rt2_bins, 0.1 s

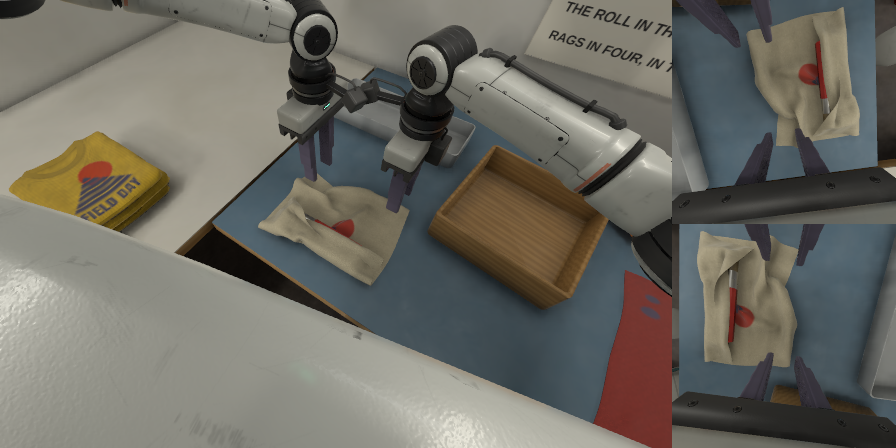R 498 43 55, 0 1 -100, 98 -22 0, 39. L 510 216 56, 0 0 -100, -98 22 0, 41. Base. Head 22 58. Camera 134 26 509, 49 20 -85, 37 -93 0

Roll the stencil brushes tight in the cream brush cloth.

0 128 128 123 126 127 128 178 127 130 124 128 128 128 179 128 128 128 128 128
